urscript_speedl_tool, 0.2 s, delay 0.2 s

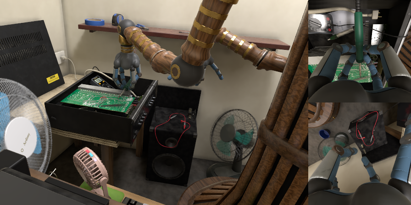R 254 418 1101, -2 99 14, -18 -14 97, 25, tips 0 -22 179, 145 0 158, 0 22 179, -145 0 158. L -105 445 1037, 2 100 7, 85 -5 52, 32, tips 0 25 178, 24 -3 177, 3 -26 178, -27 3 178. Camera 1189, 3 46 89, 100 -7 0

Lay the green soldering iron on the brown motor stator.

speedl(in_tool([0.000, 0.000, 0.000, 0.00, 0.00, 0.00]), a=5) # right
rq_move(222) # right
set_thumb([0.000, 0.000, 0.000]) # right
set_index([0.000, 0.000, 0.000]) # right
set_middle([0.000, 0.000, 0.000]) # right
set_ring([0.000, 0.000, 0.000]) # right
speedl(in_tool([0.036, 0.020, -0.137, 0.02, 0.05, 0.18]), a=5) # left
rq_move(233) # left
set_thumb([0.000, 0.000, 0.000]) # left
set_index([0.000, 0.006, 0.000]) # left
set_middle([-0.005, 0.000, 0.000]) # left
set_ring([0.000, -0.006, -0.004]) # left
